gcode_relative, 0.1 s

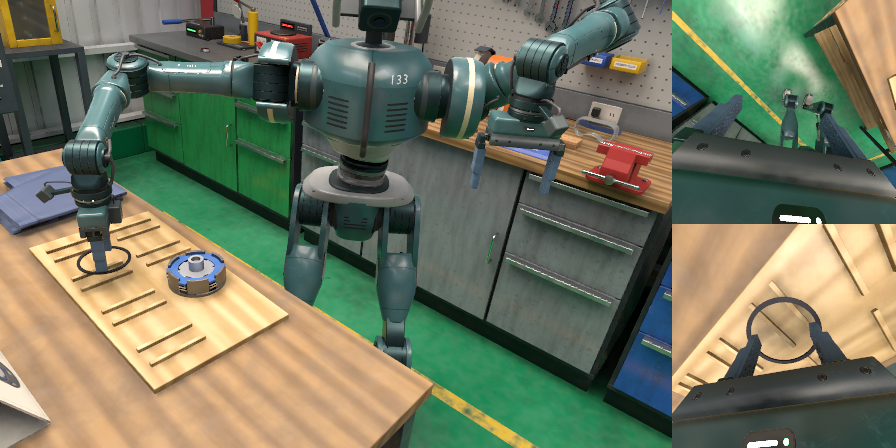R 405 -498 65, 0 0 -100, -94 -34 0, 68. L 401 255 295, 0 0 -100, 0 -100 0, 110. Base. Camera 1229 -19 644, -87 -2 -49, -7 100 7

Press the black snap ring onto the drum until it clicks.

T1 G91 G1 X-1.7 Y21.4 Z3.0 A0.0 B0.0 C0.0 S69.9
